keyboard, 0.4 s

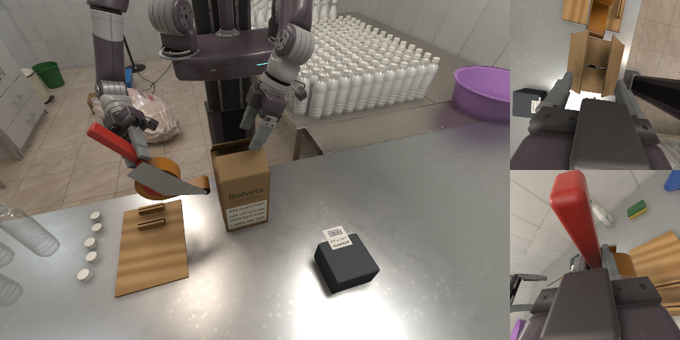R -272 379 416, 47 31 -82, -78 58 -23, 26. L -14 377 502, -41 90 -12, -28 0 96, 80. Base. Camera 690, -1 71 71, 100 1 0

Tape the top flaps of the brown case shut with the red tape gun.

R> d2 r1 w1 x26 L> d2 w1
